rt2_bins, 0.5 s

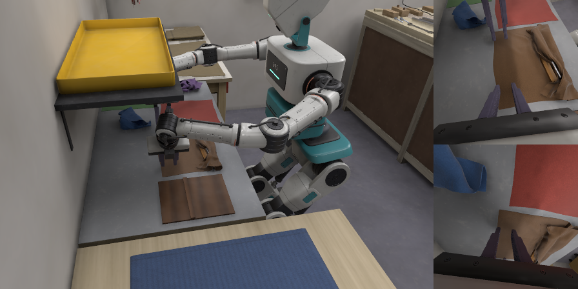R 591 12 28, 1 50 -87, -100 2 0, 30. L 598 200 28, -1 -50 -87, -100 2 0, 32. Base. Camera 657 1172 756, -19 -80 -56, -97 22 1

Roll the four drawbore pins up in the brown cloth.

0 130 129 124 128 128 128 194 129 128 124 128 128 128 192 128 128 128
